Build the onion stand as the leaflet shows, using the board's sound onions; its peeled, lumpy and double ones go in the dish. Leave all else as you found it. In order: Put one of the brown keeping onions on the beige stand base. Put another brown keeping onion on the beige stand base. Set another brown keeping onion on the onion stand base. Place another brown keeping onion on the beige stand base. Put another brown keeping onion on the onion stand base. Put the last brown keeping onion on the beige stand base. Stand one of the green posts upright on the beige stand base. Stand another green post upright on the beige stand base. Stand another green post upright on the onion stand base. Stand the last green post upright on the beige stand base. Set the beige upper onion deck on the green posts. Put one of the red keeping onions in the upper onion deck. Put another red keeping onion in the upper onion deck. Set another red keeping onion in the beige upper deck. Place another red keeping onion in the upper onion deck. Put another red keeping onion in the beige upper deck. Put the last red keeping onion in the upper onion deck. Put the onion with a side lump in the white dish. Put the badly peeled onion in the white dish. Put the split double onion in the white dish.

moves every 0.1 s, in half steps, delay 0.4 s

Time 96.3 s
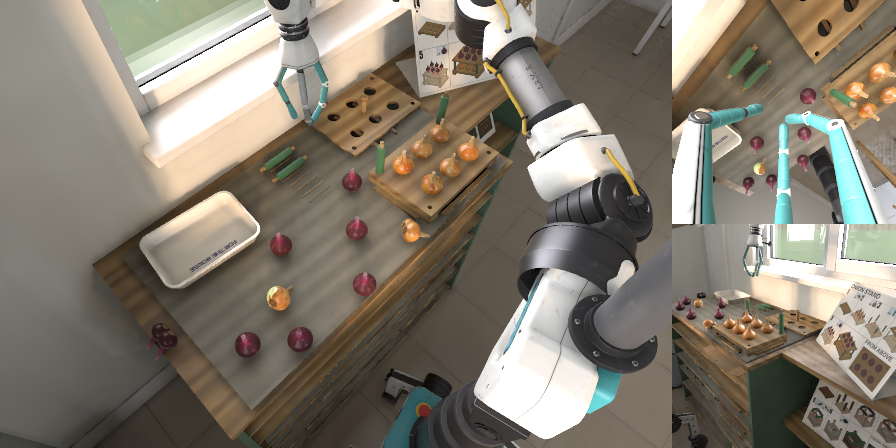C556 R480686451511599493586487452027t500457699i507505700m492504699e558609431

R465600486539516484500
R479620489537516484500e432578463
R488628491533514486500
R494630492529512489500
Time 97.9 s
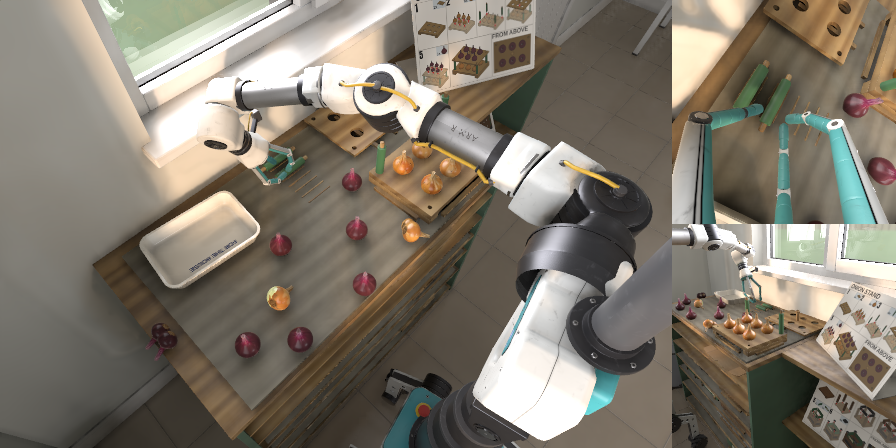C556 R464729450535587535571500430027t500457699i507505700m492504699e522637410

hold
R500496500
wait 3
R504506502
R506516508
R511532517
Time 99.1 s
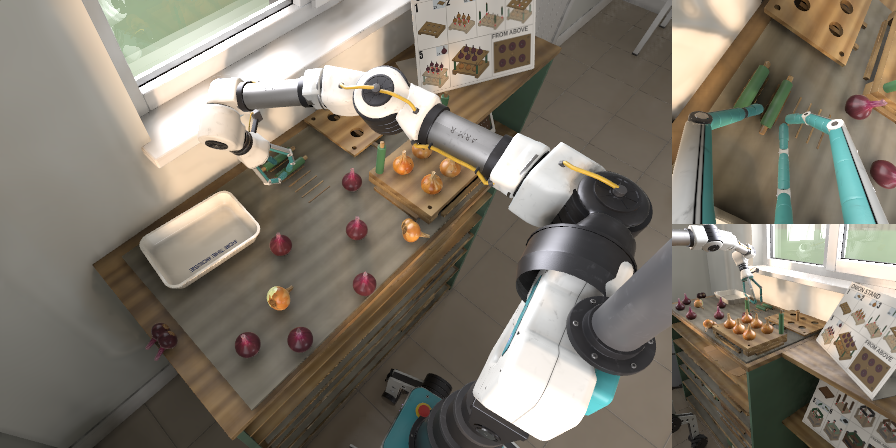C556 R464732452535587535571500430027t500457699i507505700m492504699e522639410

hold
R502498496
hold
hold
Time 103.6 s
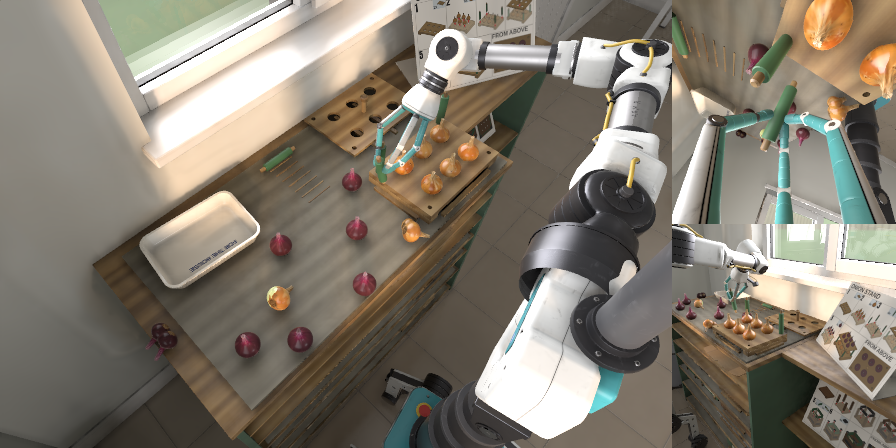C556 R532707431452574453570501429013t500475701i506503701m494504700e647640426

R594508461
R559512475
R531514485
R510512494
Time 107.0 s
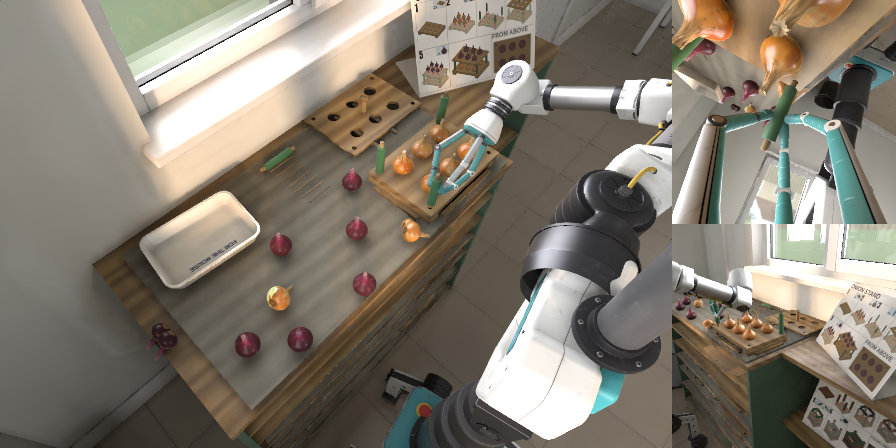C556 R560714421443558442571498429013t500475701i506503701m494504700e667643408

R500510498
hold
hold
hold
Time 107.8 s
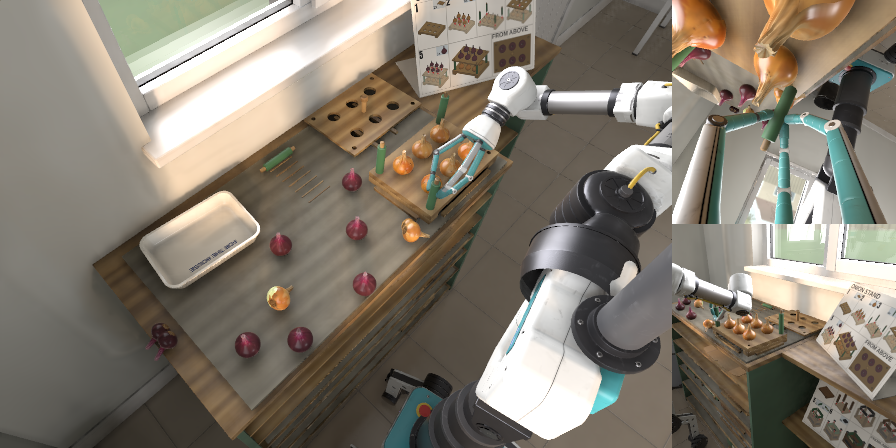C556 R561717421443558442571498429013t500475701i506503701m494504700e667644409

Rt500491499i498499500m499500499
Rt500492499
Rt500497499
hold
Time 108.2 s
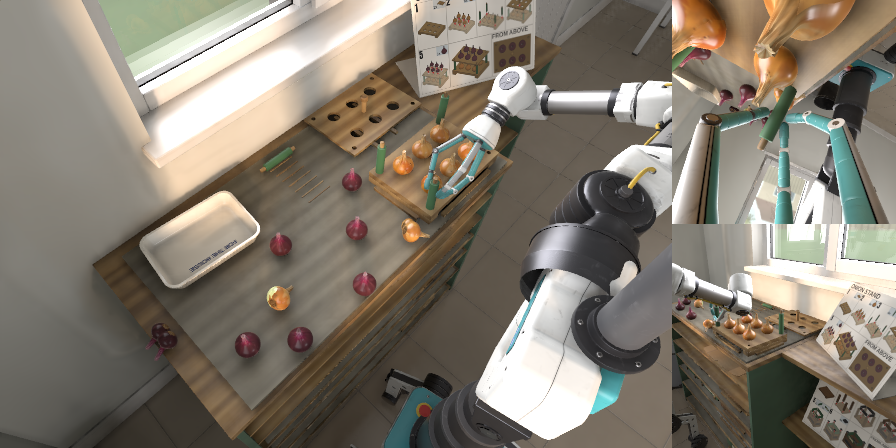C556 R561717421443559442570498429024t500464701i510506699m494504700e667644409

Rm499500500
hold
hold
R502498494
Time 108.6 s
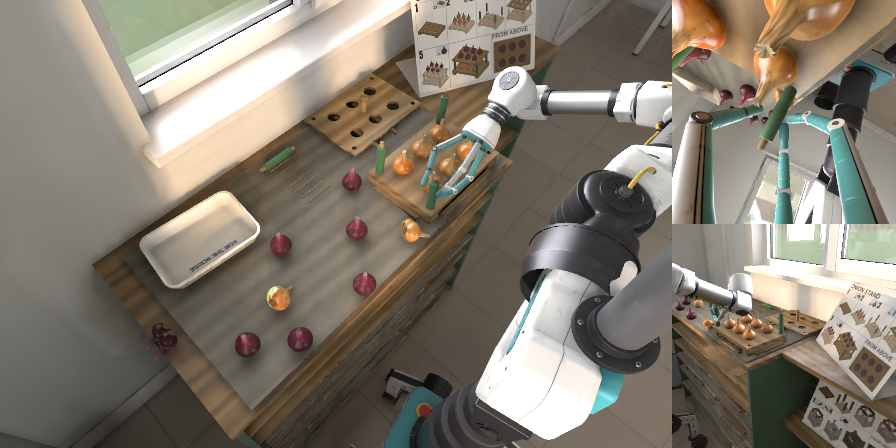C556 R561717421443559442571498429027t500457700i508504700m493504700e667644409

R504496494
R510488498
R516476507
R523450515
R521424519502500498500
R497400518504500496500e504494494
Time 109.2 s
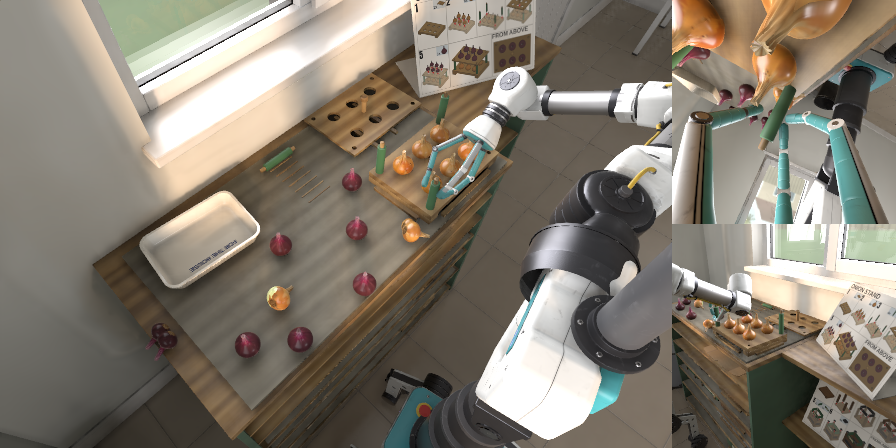C556 R561717421443559442571498429028t500457700i508504700m492504700e667643408

R463392516508500492500e487494517
R423406520513500489500e460496550
R395426525517500483500
R374450528523500479500
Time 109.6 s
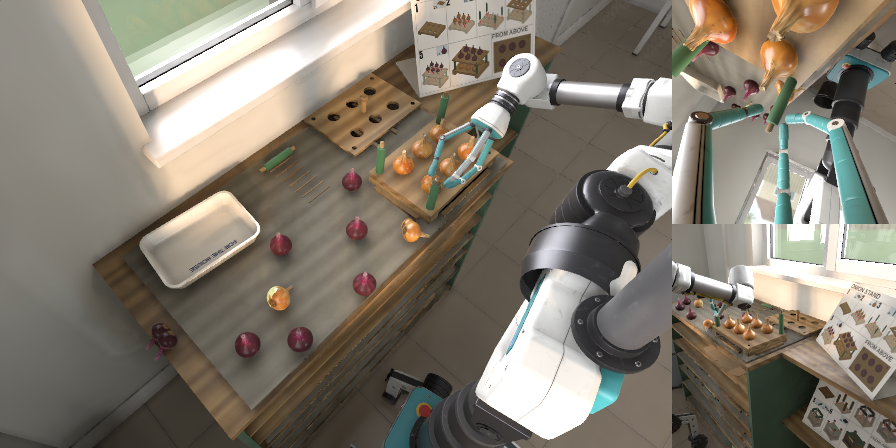C556 R564706424444560443570499429027t500457700i508504700m492504700e669642405

R366464530527500475500
R367476528531500473500
R369482526533502472500
R375488524536502470500
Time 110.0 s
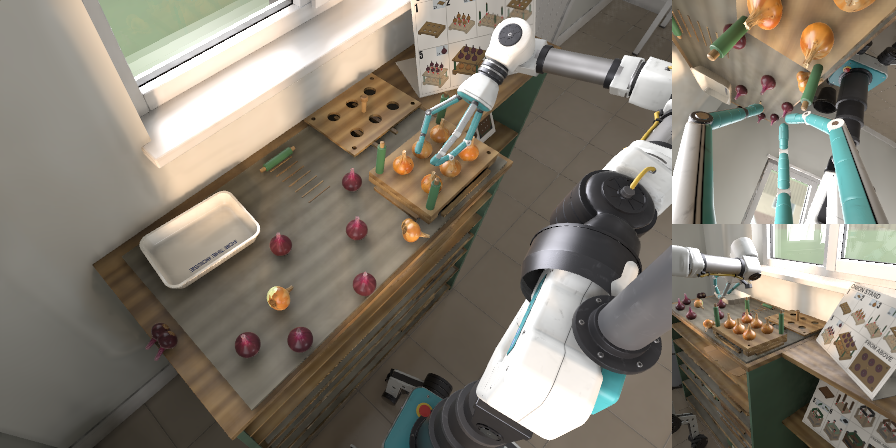C556 R549693429450570449570499429027t500457700i508504700m492504700e660640416

R379490522536502470500
R383492522536502470500
R385492520536502470500
R387494521538502470500
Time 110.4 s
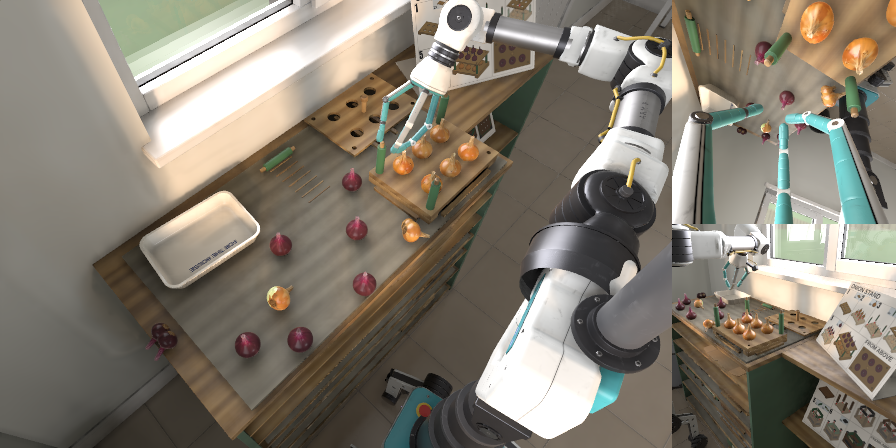C556 R527691435463586464570500429027t500457700i508504700m492504700e638636432

R387494519538502470500e337444518
R385496520538502470500e328442506
R385500520538502470500e326442490
R381510520536502470500
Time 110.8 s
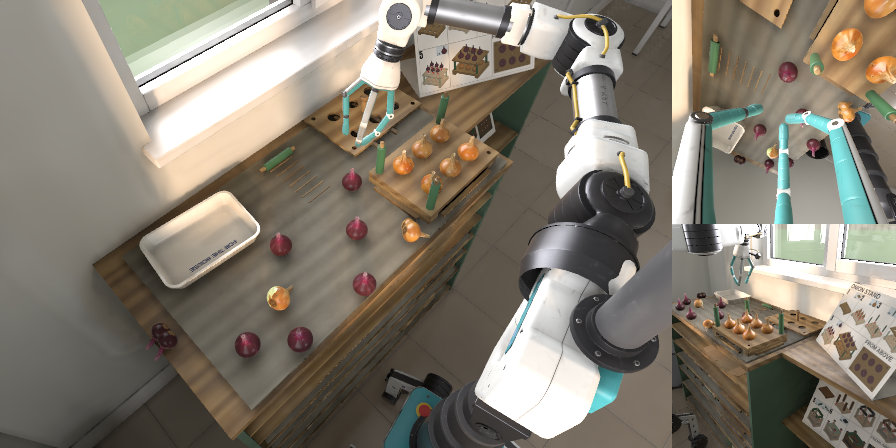C556 R508691441480596483570502428027t500457700i508504700m492504700e610631441

R379522524536500470500
R379536524536500470500
R385556520533500472500
R401582517531500475500
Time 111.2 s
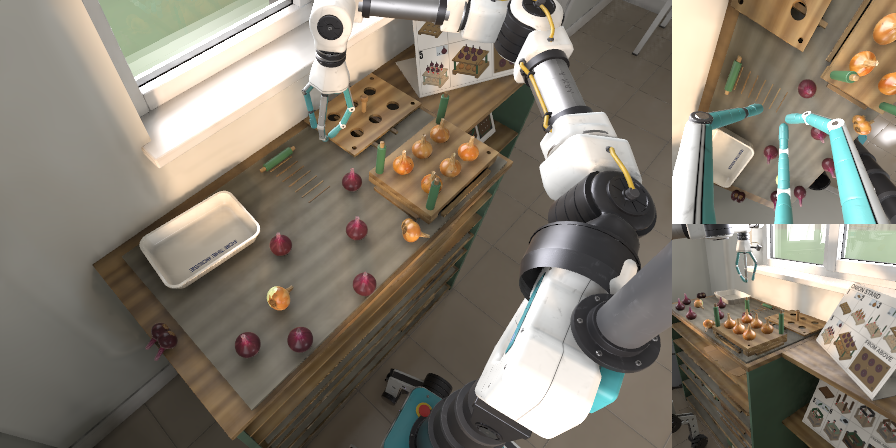C556 R489692446498600504570504428027t500457700i508504700m492504700e579622440

R419602514527500479500
R447620509523500485500
R468626506517500489500
R473614517
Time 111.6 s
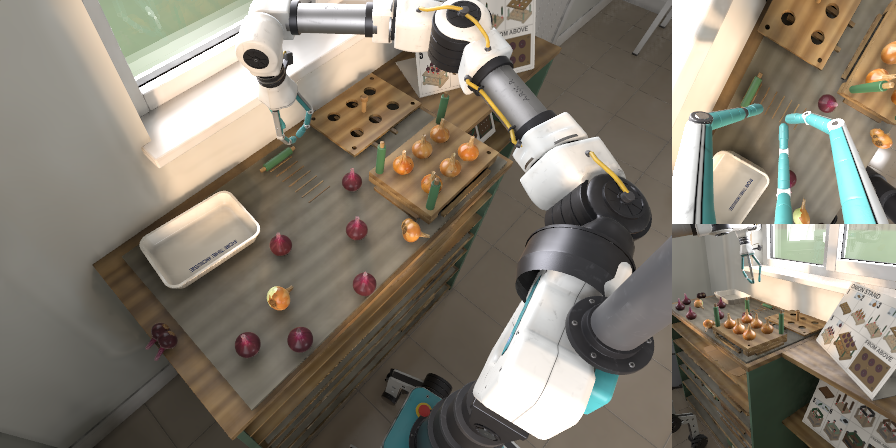C556 R469701452516596523570505429027t500457700i508504700m492504700e546622428

R469588529
R464554532
R471526527
R483508515
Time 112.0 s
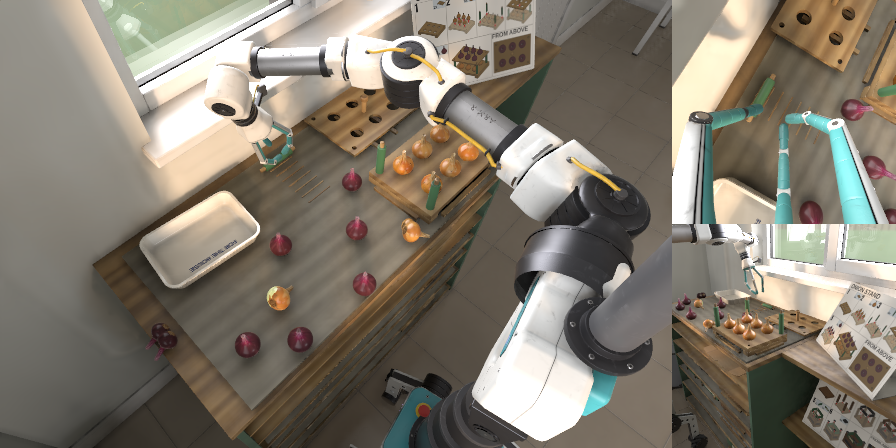C556 R461721455524591532571506429027t500457700i508504700m492504700e530634419

R494500506
hold
R500496498502500500500
R502496496
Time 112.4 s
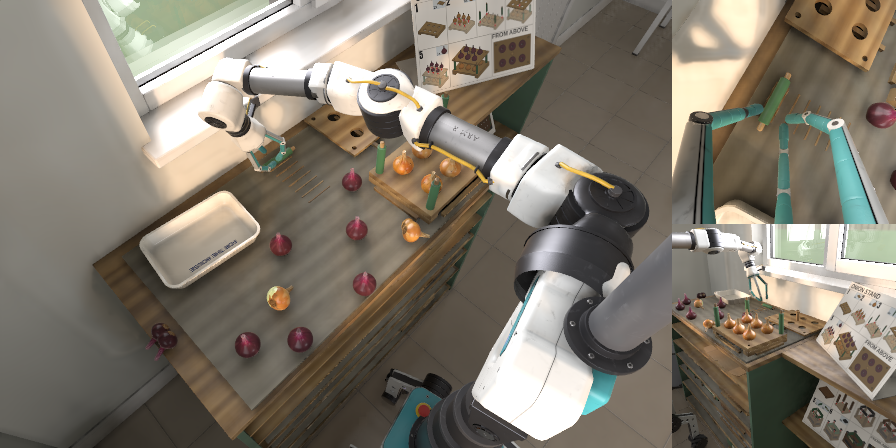C556 R456729460524591532571506429027t500457700i508504700m492504700e522642411

hold
hold
hold
hold
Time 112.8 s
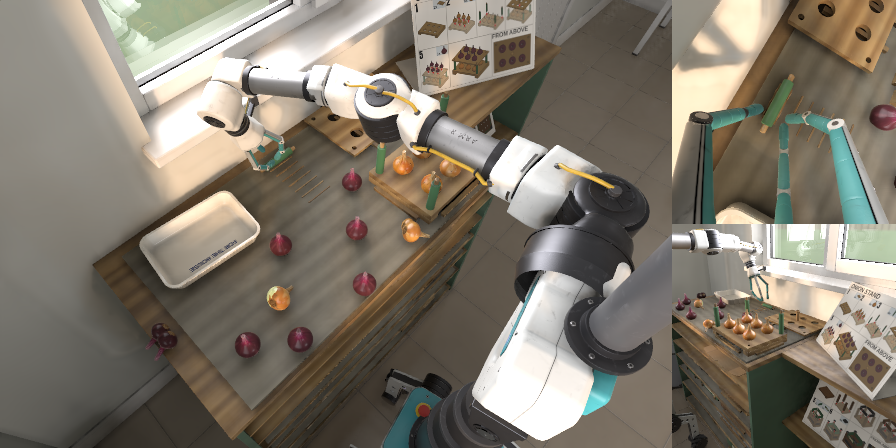C556 R455729460524591533571507429027t500457700i508504700m492504700e522642410

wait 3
R504496496
hold
R504496496
hold
hold
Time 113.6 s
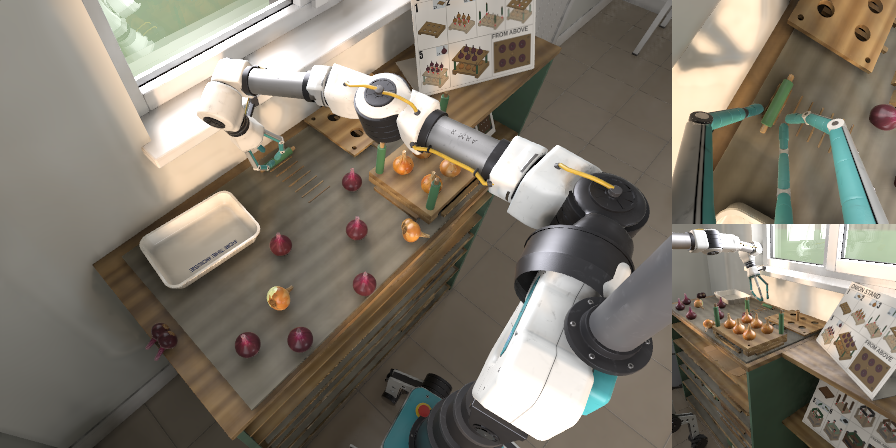C556 R456729460524591533571507429027t500457700i508504700m492504700e522642411

R504506500
R506518504
R510536510
R511546515
R513542515
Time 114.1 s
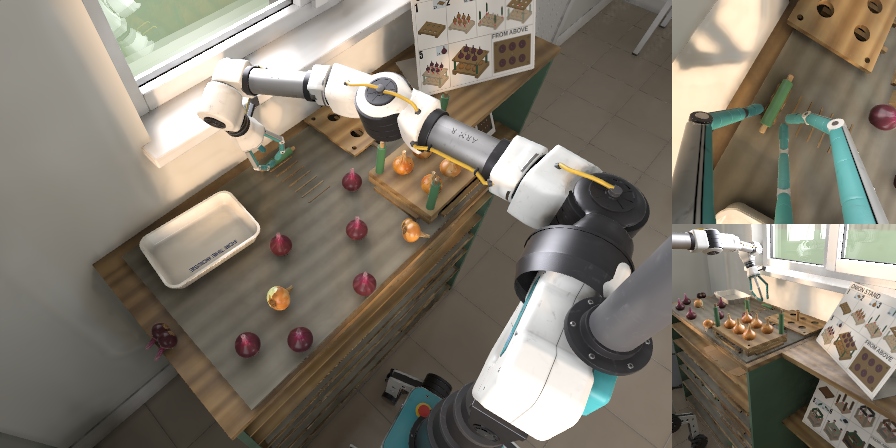C556 R456729460524591533571507429027t500457700i508504700m492504700e522642411

R510530510
R508514502
hold
hold
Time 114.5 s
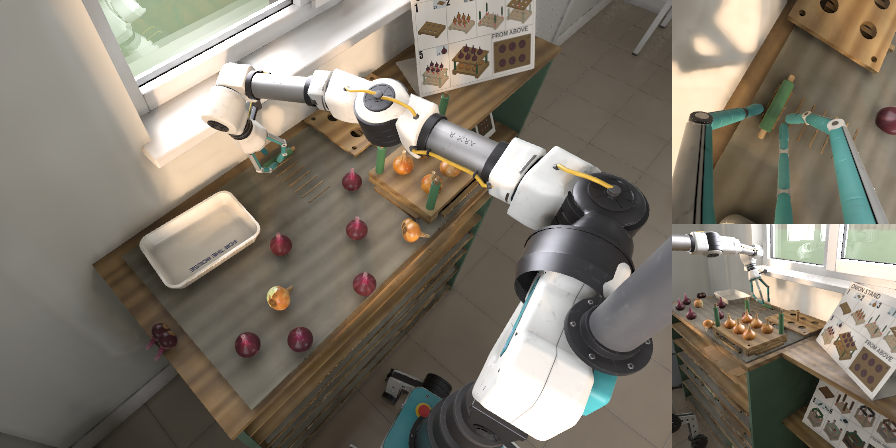C556 R457736463524591533570507429027t500457700i508504700m492504700e522647410

hold
Rt500510500i498499500m502499500
Rt500509501
Rt500509500i498499500
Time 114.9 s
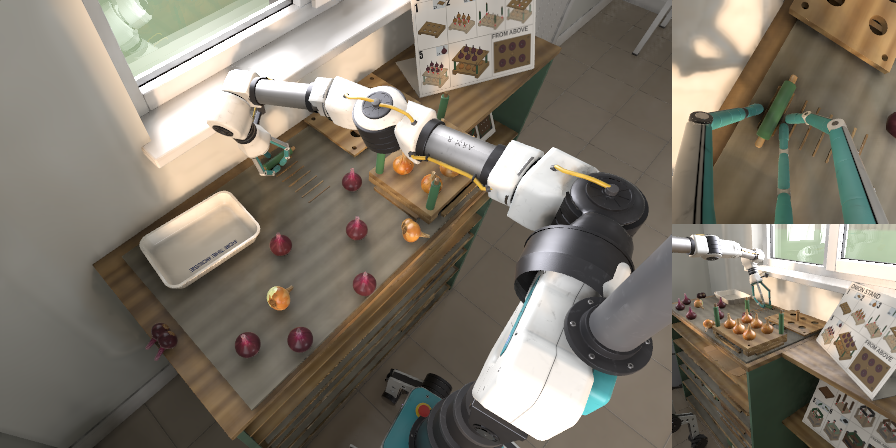C556 R458738464524591533571507429027t500457700i508504700m492504700e522648409

Rt500509500
Rt500510500
Rt500509500
Rt500510499
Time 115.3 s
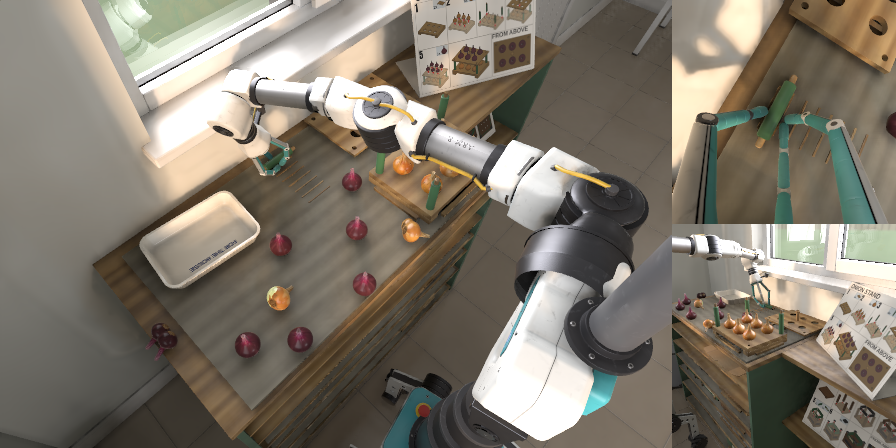C556 R458738464524591533571507429019t500466700i506504700m494503700e522648410

R504498496t500512498
Rt500514497m502499499
Rt500515496m502497498
Ri499498499m503495497
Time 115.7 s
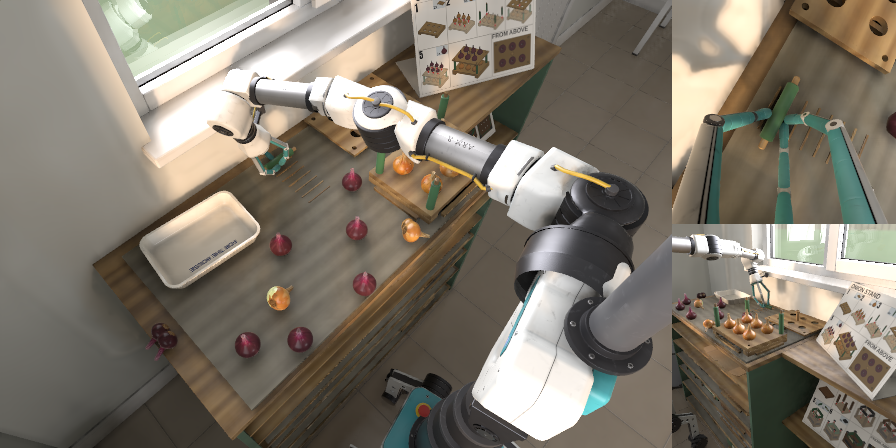C556 R458738464524591533571507430015t500473701i506503700m494504700e522648410

Rt500515496i498496499m503493497
hold
R506498492
R506486492
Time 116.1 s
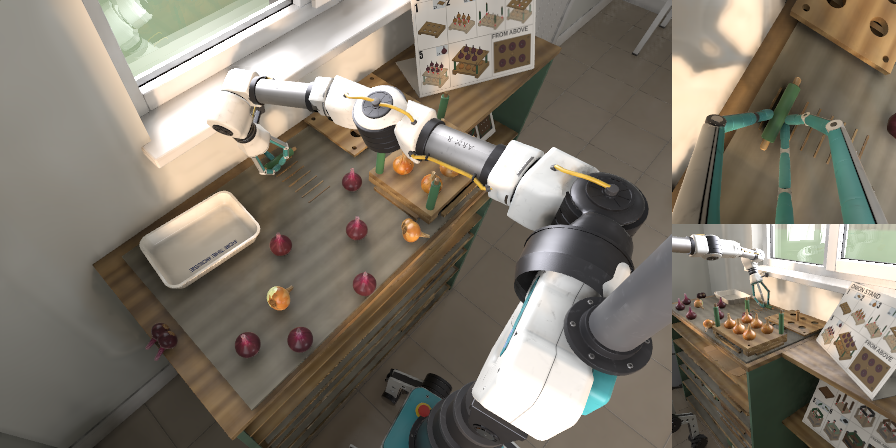C556 R457738465524591534571508430014t500476700i506505700m494506700e522648409

R508472490
R521456479
R538444466t500506499i500496499m501494500
R546426462498502504500t500508499i500493498m502491500
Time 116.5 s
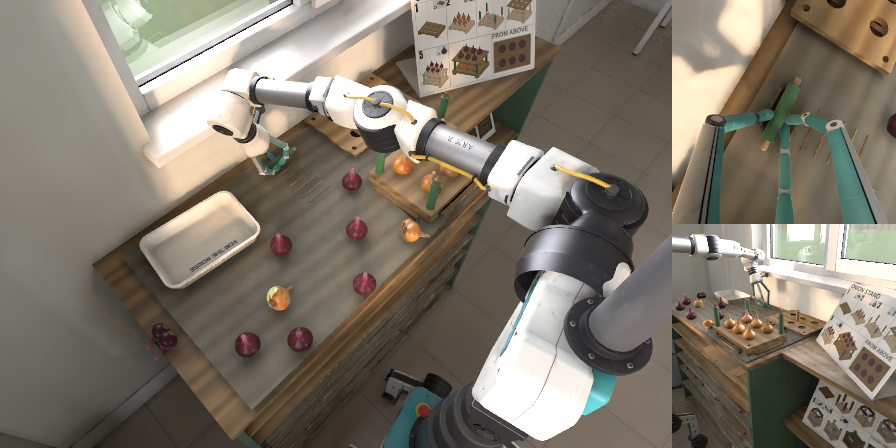C556 R458737464524591533571507430014t500477700i506505700m494506699e522648410

R539398472496504508500t500510499i500491498m502489500
R533374484491506512500i500489498m502487499
R536362494489506515500t500514497i499489498m503487497
R552366499485508519500i498489498m503488496
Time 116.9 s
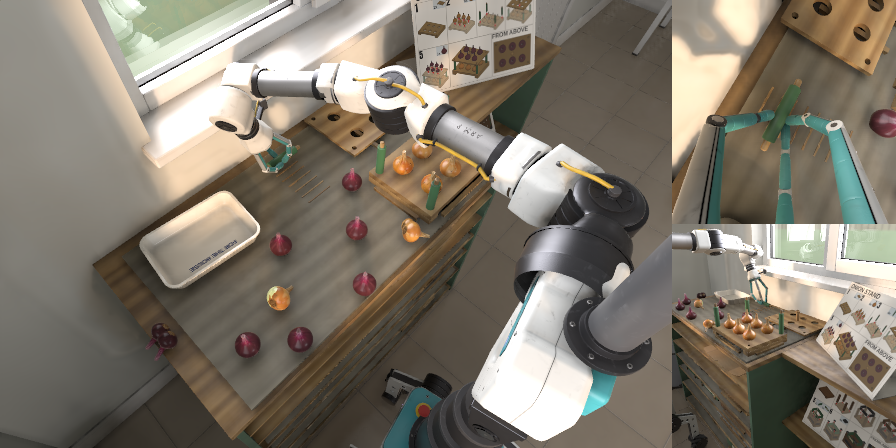C556 R462729460523591534571508430014t500476700i506505700m494506700e531639419

R574378504483508525500e629438558
R598396505483510529500e657456562
R618418506480510531500
R632440506478512533500
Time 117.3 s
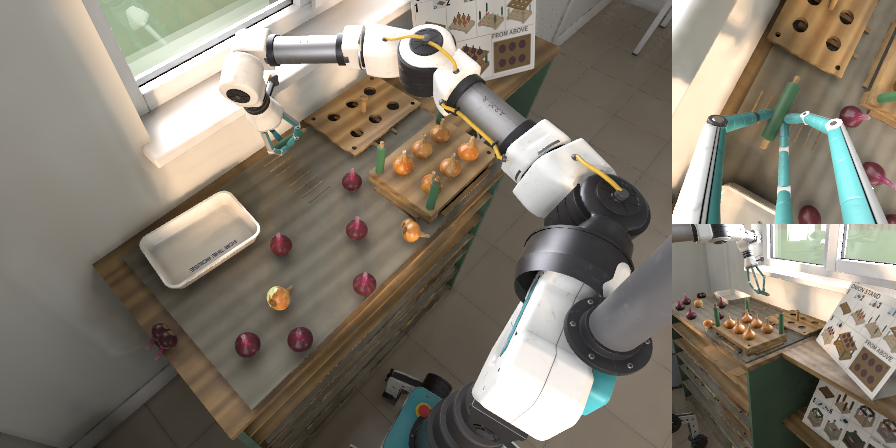C556 R470705459514595527567511426013t500474702i507502700m495503701e545626429

R640462507476512535500
R642476507476512539500
R642488505476512539500
R640494505476512539500
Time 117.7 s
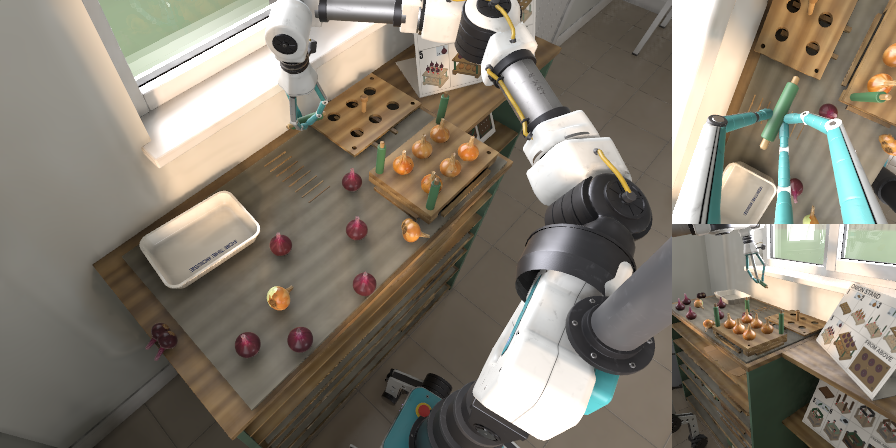C556 R486693459499599517561514422013t500474702i507502700m495503700e576620439

R636498505476512539500
R636500507476512539500
R636500505476512539500
R636502505476512539500
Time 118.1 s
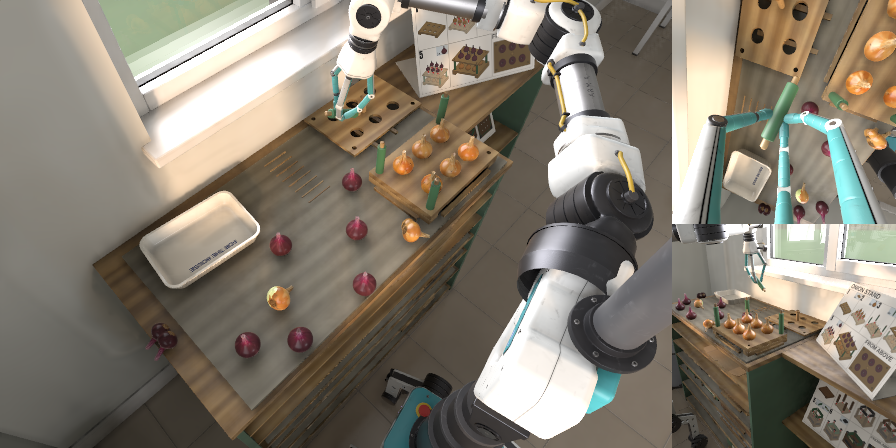C556 R512690460473596503550516415013t500474702i507502700m495503700e613628440

R636502505476512541500e645544401
R638502507476514541500e631548392
R642502505476514541500e613548393
R644502505478512539500e595548395
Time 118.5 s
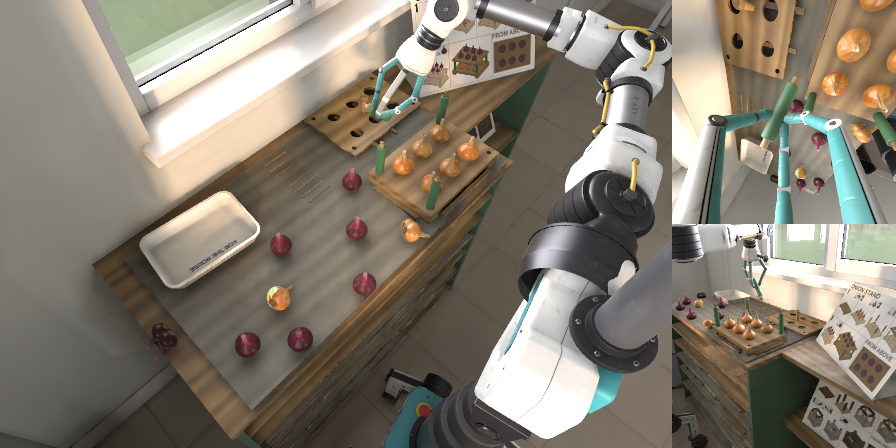C556 R531690461454589494541515410013t500474702i507502700m495503700e644637428

R644506503478510537500e577546402
R644506505480510535500e558550413
R642508503480510531500e544548424
R642512503483508529500e533542432
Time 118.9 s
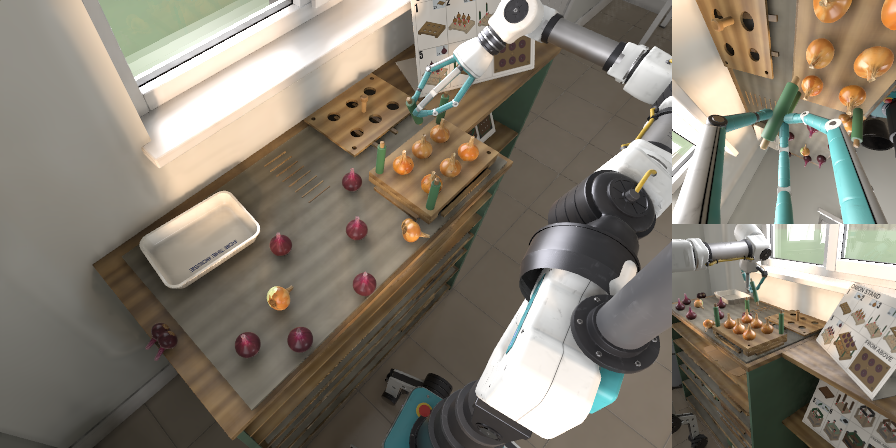C556 R554690462434573487530510405013t500474702i507502700m495503700e666645409

R640522501485508525500e523538447
R634536503489506519500e514532461
R624552504491504516500e503534476
R602568503494502510500
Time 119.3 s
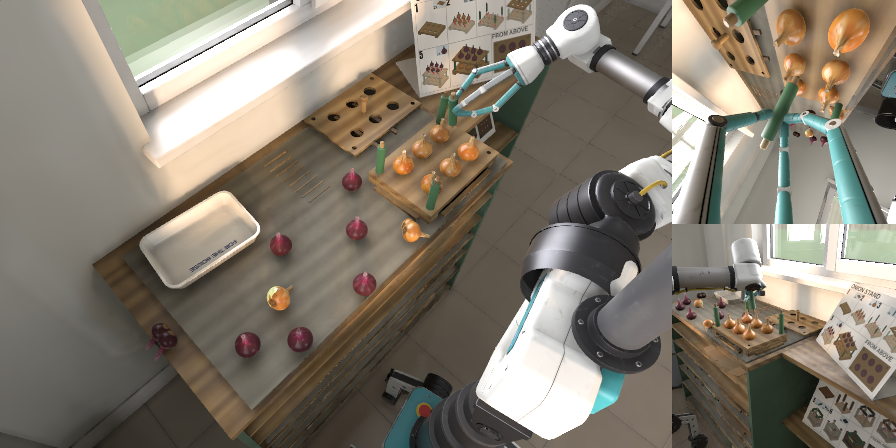C556 R579690464419557483523504403013t500474702i507502700m495503700e676654394

R570578501496502506500
R538572498
R516554497
R504530498
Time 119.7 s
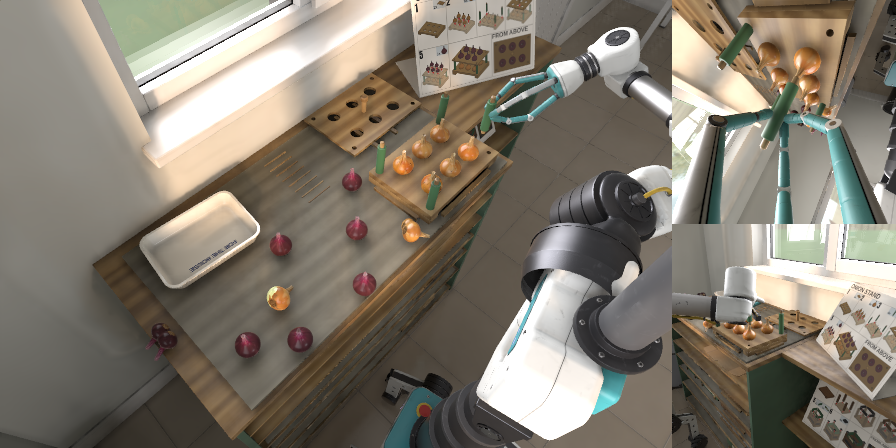C556 R600698465413546483520501402013t500474702i507502700m495503700e678659387

R498514498
hold
hold
hold
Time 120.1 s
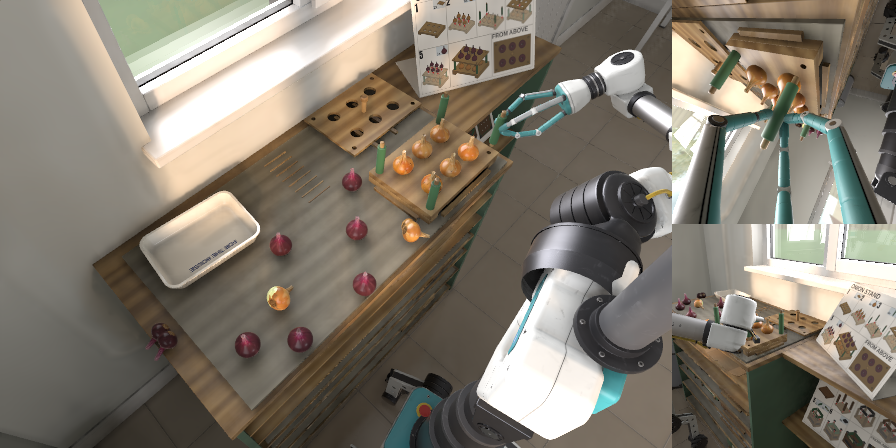C556 R606709465412545483519500402013t500474702i507502700m495503700e677662387

hold
hold
hold
hold
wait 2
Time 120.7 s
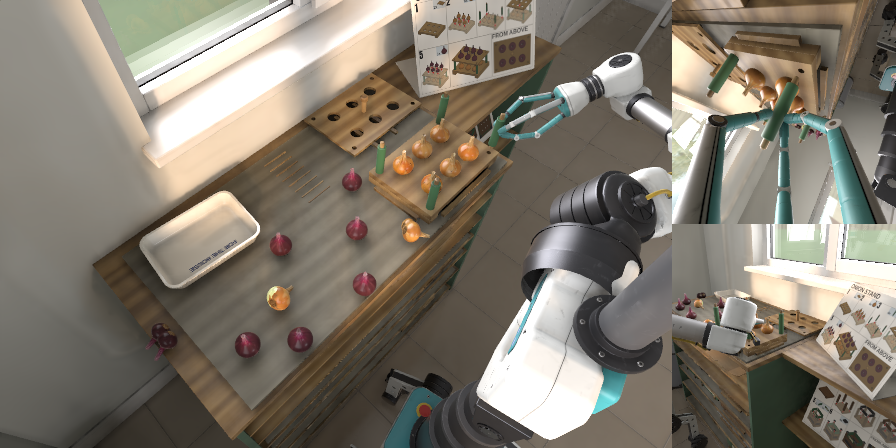C556 R606710465413546483519500402013t500474702i507502700m495503700e677662387

hold
R496498500
R494498500
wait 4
R502500498498500502500
R506504500
